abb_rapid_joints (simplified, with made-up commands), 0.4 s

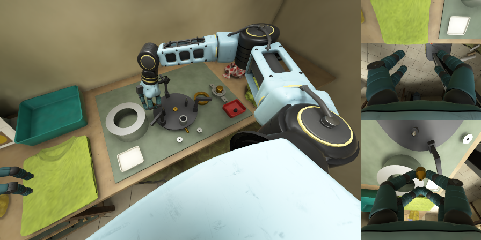R joints 89 44 -98 99 96 -71 -131, 479 -121 195, -2 23 -97, -100 -8 0, 14, tips 19 -15 129, 19 15 130, -19 5 126, -19 -5 126. L joints 98 84 -84 132 -79 98 -48, 346 294 313, 0 -3 -100, -11 -99 3, 62, tips 19 39 131, 19 -39 131, -19 -39 131, -19 39 131. Torso joints 780. Base. Head -34 59. Camera 110 -37 664, 43 -29 -86, -56 -83 0
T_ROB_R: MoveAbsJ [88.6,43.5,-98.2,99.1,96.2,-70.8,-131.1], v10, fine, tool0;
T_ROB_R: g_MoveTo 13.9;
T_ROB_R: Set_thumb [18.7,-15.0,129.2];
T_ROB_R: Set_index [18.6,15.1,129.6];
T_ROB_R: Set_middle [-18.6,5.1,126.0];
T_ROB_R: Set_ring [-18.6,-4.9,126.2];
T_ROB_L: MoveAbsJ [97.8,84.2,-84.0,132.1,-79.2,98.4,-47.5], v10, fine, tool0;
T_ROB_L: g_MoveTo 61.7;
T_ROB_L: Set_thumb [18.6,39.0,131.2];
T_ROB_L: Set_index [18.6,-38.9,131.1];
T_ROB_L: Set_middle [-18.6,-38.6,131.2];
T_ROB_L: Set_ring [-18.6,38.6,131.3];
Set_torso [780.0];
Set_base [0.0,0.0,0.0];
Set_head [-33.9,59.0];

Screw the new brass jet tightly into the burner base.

T_ROB_R: MoveAbsJ [84.3,55.8,-97.5,94.2,97.8,-72.7,-157.8], v300, fine, tool0;
T_ROB_R: g_MoveTo 0.0;
T_ROB_R: Set_thumb [18.7,7.1,118.1];
T_ROB_R: Set_index [18.6,-18.0,109.3];
T_ROB_R: Set_middle [-18.6,-17.2,110.8];
T_ROB_R: Set_ring [-18.6,17.8,110.0];
T_ROB_L: MoveAbsJ [97.8,84.1,-84.1,132.0,-79.3,98.4,-47.6], v10, fine, tool0;
T_ROB_L: g_MoveTo 62.1;
T_ROB_L: Set_thumb [18.6,39.2,131.2];
T_ROB_L: Set_index [18.6,-38.4,131.2];
T_ROB_L: Set_middle [-18.6,-38.4,131.2];
T_ROB_L: Set_ring [-18.6,38.9,131.3];
Set_base [-0.1,0.0,0.0];
